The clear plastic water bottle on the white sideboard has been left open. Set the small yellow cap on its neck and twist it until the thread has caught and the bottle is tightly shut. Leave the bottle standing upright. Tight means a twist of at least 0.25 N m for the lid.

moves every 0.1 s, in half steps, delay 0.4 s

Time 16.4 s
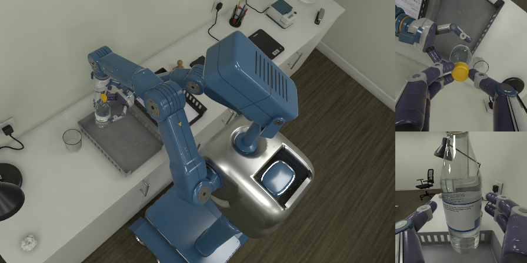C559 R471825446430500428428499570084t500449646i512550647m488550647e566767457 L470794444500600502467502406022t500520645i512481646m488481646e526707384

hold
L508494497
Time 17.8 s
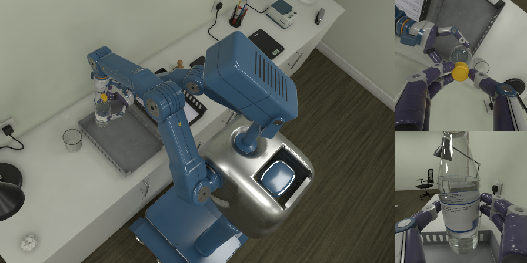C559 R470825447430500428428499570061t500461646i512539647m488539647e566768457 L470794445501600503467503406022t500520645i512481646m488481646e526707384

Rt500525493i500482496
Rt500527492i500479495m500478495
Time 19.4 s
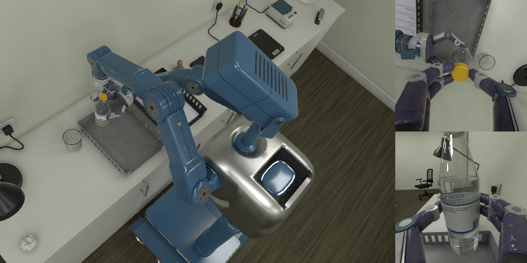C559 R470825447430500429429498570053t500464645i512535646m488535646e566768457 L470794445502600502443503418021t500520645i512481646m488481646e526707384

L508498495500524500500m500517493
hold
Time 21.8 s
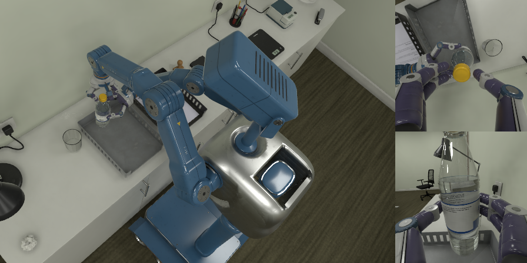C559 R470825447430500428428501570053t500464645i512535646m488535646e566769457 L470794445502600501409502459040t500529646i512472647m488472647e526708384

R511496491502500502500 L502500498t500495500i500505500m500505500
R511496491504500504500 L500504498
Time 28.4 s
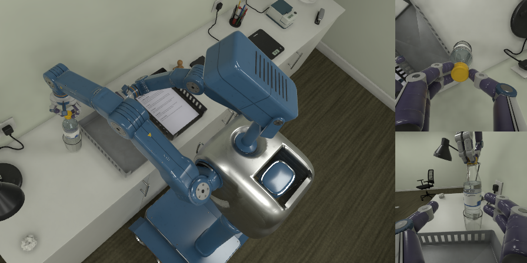C559 R471825446430500428428501570078t500452645i512547646m488547646e566767457 L438806427503600500402503482022t500519645i512480646m488481646e501723375

L508522493
L510516493
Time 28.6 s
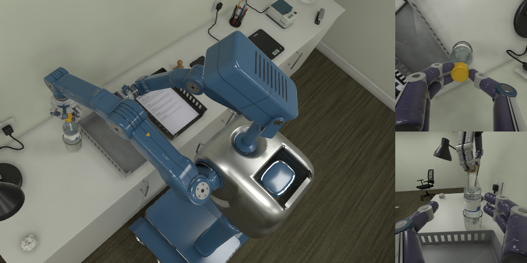C559 R471825446430500428428501570078t500452645i512547646m488547646e566767457 L438812427504600500402504482022t500519645i512480646m488481646e500725376

L509508491
hold
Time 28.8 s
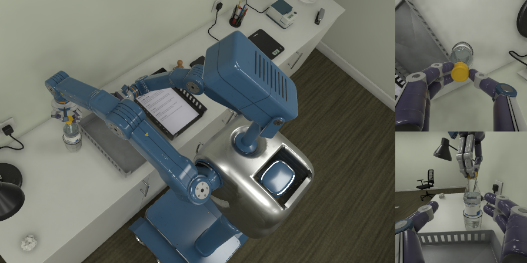C559 R471825446430500428428501570078t500452645i512547646m488547646e566767457 L438816427504600500402504482022t500519645i512480646m488481646e499726377

hold
hold
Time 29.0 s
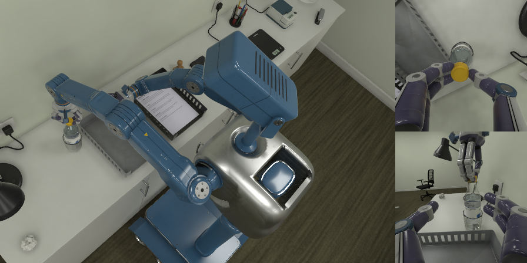C559 R471825446430500428428501570078t500452645i512547646m488547646e566767457 L438819427504600500402503482022t500519645i512480646m488481646e499728377

hold
hold
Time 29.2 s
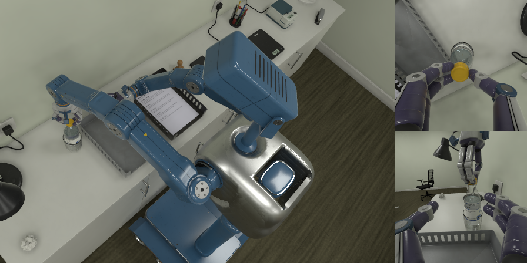C559 R471825446430500428428501570078t500452645i512547646m488547646e566767457 L438820427503600500402503482022t500519645i512480646m488481646e499728378

L509496491
hold
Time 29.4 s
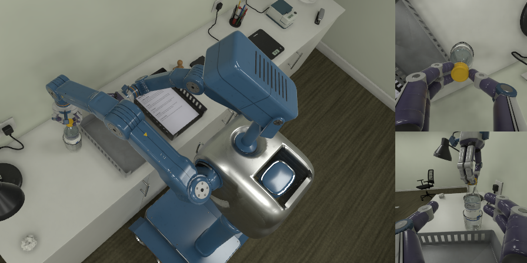C559 R471825446430500428428501570078t500452645i512547646m488547646e566767457 L438820427503600500402503482022t500519645i512480646m488481646e499728377

L509496491
hold
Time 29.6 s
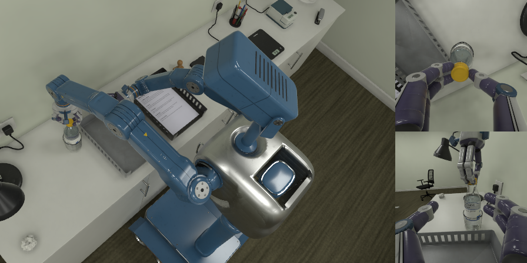C559 R471825446430500428428501570078t500452645i512547646m488547646e566767457 L438820427503600500402503482022t500519645i512480646m488481646e499728377

hold
Lt500482493i500516494m500515494
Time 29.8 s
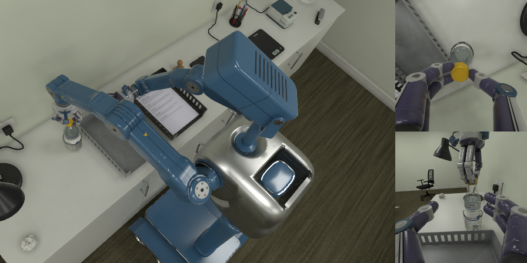C559 R471825446430500428428501570078t500452645i512547646m488547646e566767457 L438820427503600500402503482022t500519645i512480646m488481646e499728377

Lt500494498i500505498m500505498
Lt500501500i500499500m500499500
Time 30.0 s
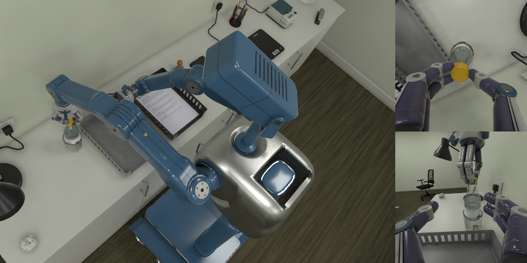C559 R471825446430500428428501570078t500452645i512547646m488547646e566767457 L438820427503600500402503482022t500519645i512480646m488481646e499728377

Lt500503500i500497500m500497500
Lt500504500i500495500m500495500
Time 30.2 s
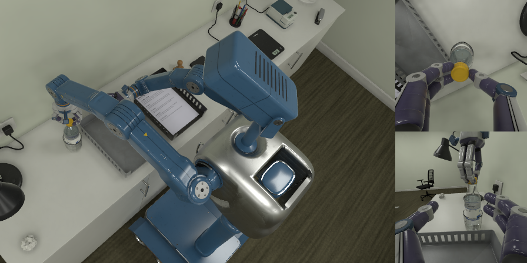C559 R471825446430500428428501570078t500452645i512547646m488547646e566767457 L438820427503600500402503482022t500519645i512480646m488481646e499728377

Lt500511500i500489500m500488500
Li500491500m500488500
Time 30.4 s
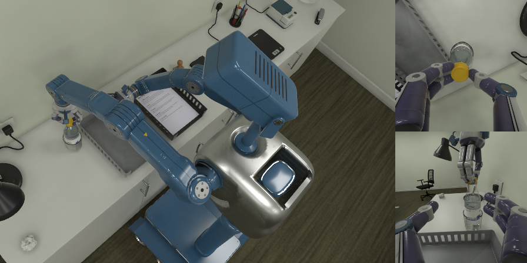C559 R471825446430500428428501570078t500452645i512547646m488547646e566767457 L438820427503600500402503482022t500520645i512480647m488481646e499728377

Lt500507500i500494500m500493500
hold
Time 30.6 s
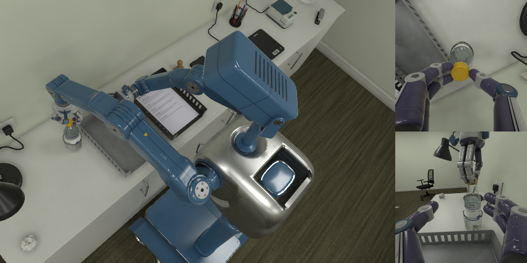C559 R471825446430500428428501570078t500452645i512547646m488547646e566767457 L438820427503600500402503482026t500522645i512478647m488479647e499728377

hold
L507498491
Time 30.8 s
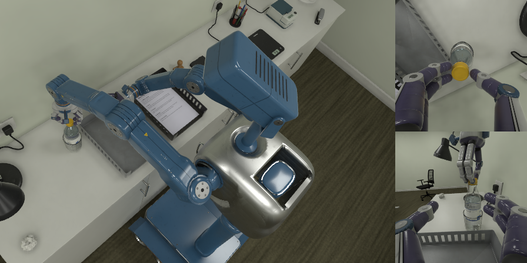C559 R471825446430500428428501570078t500452645i512547646m488547646e566767457 L438819427503600500402503482033t500525645i512475647m488476647e499728377

L507482491
L509464491
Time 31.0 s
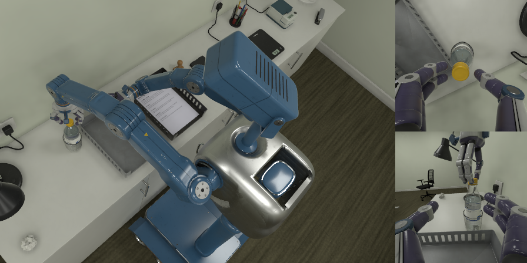C559 R471825446430500428428501570078t500452645i512547646m488547646e566768457 L438819427503600500402503482046t500532645i512469647m488468647e499728377

L513448489
L517438485500498500500
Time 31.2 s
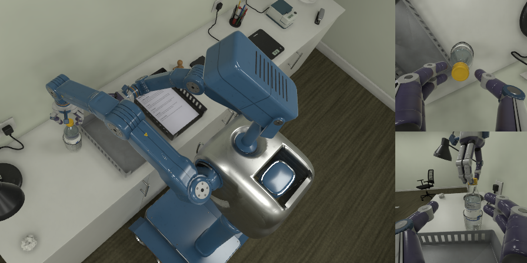C559 R471825446430500428428501570078t500452645i512547646m488547646e566768457 L438819427503600500402503482047t500532645i512469647m488468647e499728377

L532438475
L545448464
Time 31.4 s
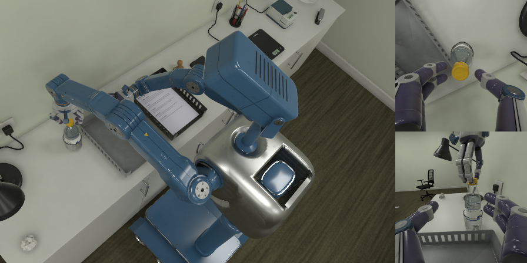C559 R471825446430500428428501570078t500452645i512547646m488547646e566768457 L438818427503600500402503482047t500532645i512469647m488468647e499727377

L549450462
L547456464
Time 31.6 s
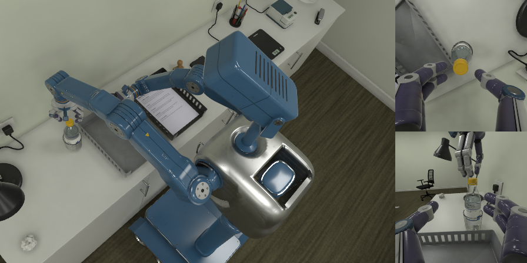C559 R471825446430500428428501570078t500452645i512547646m488547646e566768457 L438812427503600500402503482047t500532645i512469647m488468647e500725376

L542462467
L534470471
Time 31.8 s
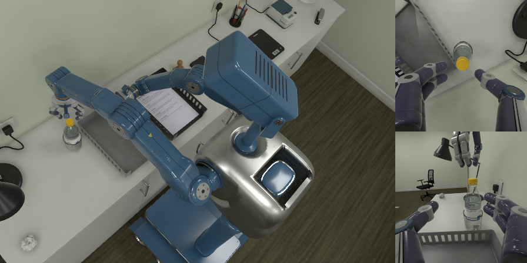C559 R471825446430500428428501570078t500452645i512547646m488547646e566768457 L440806426503600501402503481047t500532645i512469647m488468647e502719373

L521482482
hold
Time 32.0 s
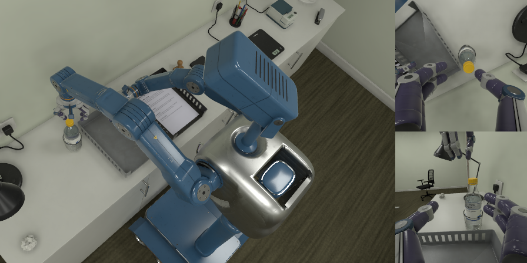C559 R471825446430500428428502570078t500452645i512547646m488547646e566768457 L445801422503600501402503481047t500532645i512469647m488468647e506712369

hold
L502500496
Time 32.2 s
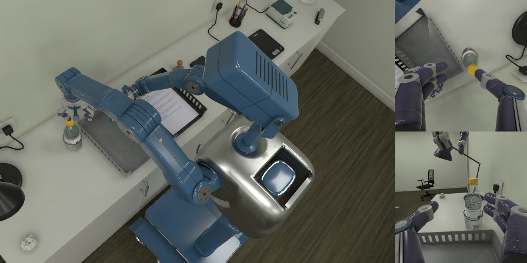C559 R471825446430500428428502570078t500452645i512547646m488547646e566768457 L450796419503600501402503481047t500532645i512469647m488468647e509707365

hold
hold
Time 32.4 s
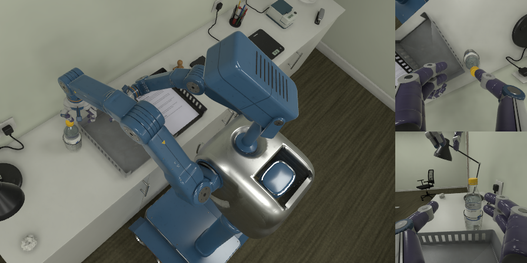C559 R471825446430500428428501570078t500452645i512547646m488547646e566768457 L452794417503600501402503481047t500532645i512469647m488468647e511705363

L504498494
L502500494
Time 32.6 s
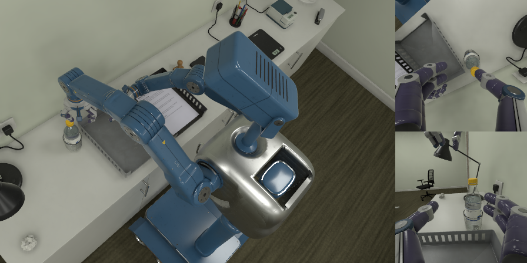C559 R471825446430500428428501570078t500452645i512547646m488547646e566768457 L452794417503600501402503481047t500532645i512469647m488468647e511705363

hold
hold
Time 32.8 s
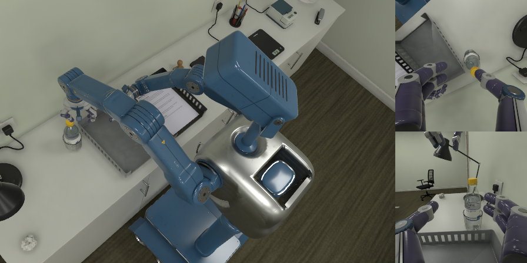C559 R471825446430500428428501570078t500452645i512547646m488547646e566768457 L452795417503600500402503481047t500532645i512469647m488468647e511705363

hold
hold
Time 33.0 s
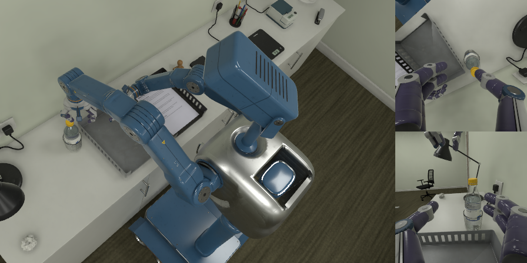C559 R471825446430500428428501570078t500452645i512547646m488547646e566768457 L452795417503600500402503481047t500532645i512469647m488468647e511705363

hold
hold
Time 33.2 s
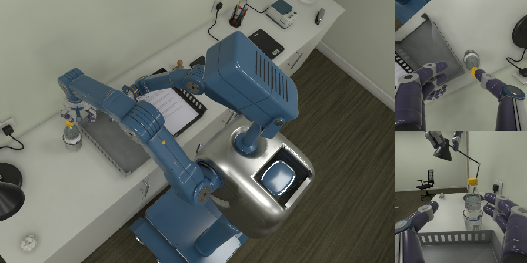C559 R471825446430500428428501570078t500452645i512547646m488547646e566768457 L452795417503600500402503481047t500532645i512469647m488468647e511706363

hold
hold
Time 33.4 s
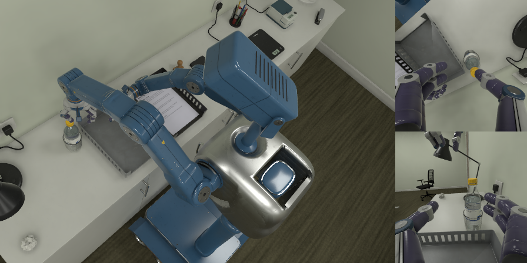C559 R471825446430500428428501570078t500452645i512547646m488547646e566768457 L452795417503600500402503481047t500532645i512469647m488468647e511706363

hold
hold
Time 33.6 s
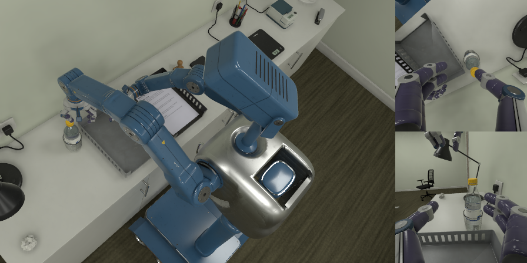C559 R471825446430500428428501570078t500452645i512547646m488547646e566768457 L452795417503600500402503481047t500532645i512469647m488468647e511706363

hold
hold
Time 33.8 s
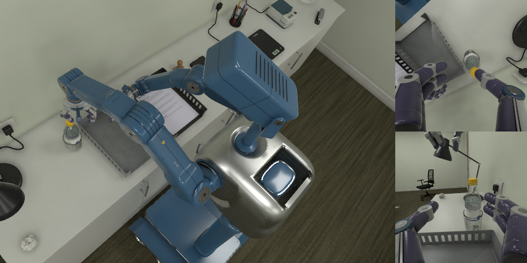C559 R471825446430500428428501570078t500452645i512547646m488547646e566768457 L452795417503600500402503481047t500532645i512469647m488468647e511706363

hold
hold
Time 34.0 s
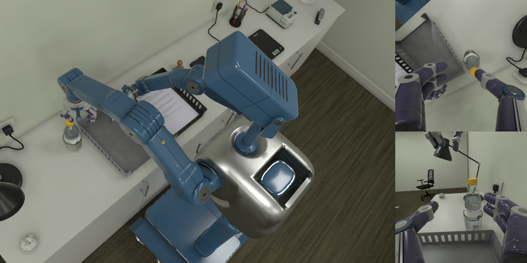C559 R471825446430500428428501570078t500452645i512547646m488547646e566768457 L452795417503600500402503481047t500532645i512469647m488468647e511706363

done
